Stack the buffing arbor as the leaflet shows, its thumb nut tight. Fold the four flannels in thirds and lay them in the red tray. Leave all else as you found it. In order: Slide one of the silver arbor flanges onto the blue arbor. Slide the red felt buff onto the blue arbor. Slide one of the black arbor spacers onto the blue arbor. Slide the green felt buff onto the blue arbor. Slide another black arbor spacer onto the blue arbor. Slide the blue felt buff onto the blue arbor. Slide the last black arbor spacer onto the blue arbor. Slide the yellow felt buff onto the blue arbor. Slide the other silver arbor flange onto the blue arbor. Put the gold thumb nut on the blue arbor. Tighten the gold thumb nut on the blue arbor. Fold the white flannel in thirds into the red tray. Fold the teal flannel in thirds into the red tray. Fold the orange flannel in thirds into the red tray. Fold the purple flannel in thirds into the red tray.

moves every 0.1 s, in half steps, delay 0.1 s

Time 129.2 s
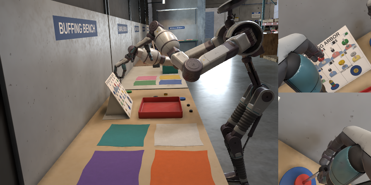C514 R454599794496600504401496510015t522541653i530576654m506576654e589577819 L504556713500600500599500490119t522514652i530370654m506370654e580567631

R500502500
R502504498
hold
R500504498
hold
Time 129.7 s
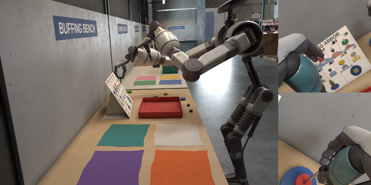C514 R455599794496600504401496510015t522541653i530576654m506576654e589577820 L504556713500600500599500490119t522514652i530370654m506370654e580568631

R500504500
R500504500
R500506500
R500506500
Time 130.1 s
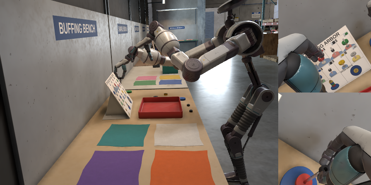C514 R455600794496600504401496510015t522541653i530576654m506576654e589578819 L504556713500600500599500490119t522514652i530370654m506370654e580567631

R500506500
R500508500
R500510500
R500512500
